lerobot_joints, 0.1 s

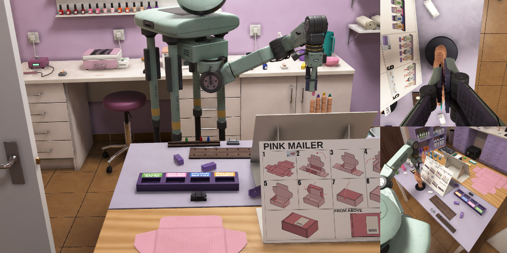R joints -53 114 71 72 71 114 96, 752 126 283, 0 0 -100, -84 54 0, 1. Torso joints 599. Base. Camera 1973 -1147 830, -80 47 -38, 52 86 -4
{"j1.pos": -53.5, "j2.pos": 113.9, "j3.pos": 71.4, "j4.pos": 72.0, "j5.pos": 71.2, "j6.pos": 113.8, "j7.pos": 96.3, "grip.pos": 1, "t1.pos": 598.9, "forward.pos": 0.0, "left.pos": 0.0, "turn_left.pos": 0.0}

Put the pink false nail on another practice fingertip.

{"j1.pos": -53.0, "j2.pos": 113.6, "j3.pos": 71.7, "j4.pos": 72.5, "j5.pos": 71.3, "j6.pos": 113.2, "j7.pos": 95.5, "grip.pos": 0, "t1.pos": 598.9, "forward.pos": 0.0, "left.pos": 0.2, "turn_left.pos": 0.0}
